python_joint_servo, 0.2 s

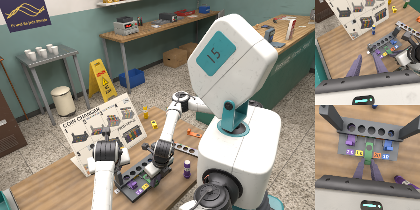R joints 89 -1 -97 105 -106 92 122, 364 57 47, 26 -7 -96, -28 -96 0, 23. L joints 75 66 -47 124 -88 86 16, 450 213 242, 42 -35 -84, -65 -76 0, 44. Torso joints 314. Base. Camera -29 600 878, 46 -71 -53, -86 -51 -6
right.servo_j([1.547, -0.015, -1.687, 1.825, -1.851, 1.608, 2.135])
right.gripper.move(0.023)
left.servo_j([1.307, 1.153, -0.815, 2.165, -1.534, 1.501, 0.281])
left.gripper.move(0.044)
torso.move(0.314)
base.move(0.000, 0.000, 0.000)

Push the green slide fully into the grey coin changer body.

right.servo_j([1.546, 0.014, -1.687, 1.794, -1.854, 1.589, 2.081])
right.gripper.move(0.001)
